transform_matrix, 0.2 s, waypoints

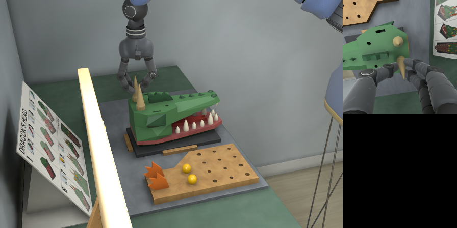R 831 -171 215, 4 -3 -100, 100 -7 4, 5, tips 0 -13 176, 15 18 177, -15 10 178. Base. Camera 870 1090 809, -10 -87 -49, -99 13 -3
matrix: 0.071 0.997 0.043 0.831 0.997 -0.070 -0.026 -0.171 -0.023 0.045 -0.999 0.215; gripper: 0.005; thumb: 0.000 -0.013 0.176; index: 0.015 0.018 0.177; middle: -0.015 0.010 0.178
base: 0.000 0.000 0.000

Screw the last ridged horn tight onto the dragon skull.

matrix: 0.044 0.999 0.003 0.832 0.999 -0.044 -0.004 -0.169 -0.004 0.003 -1.000 0.216; gripper: 0.000; thumb: 0.000 -0.010 0.175; index: 0.015 0.015 0.176; middle: -0.015 0.008 0.177
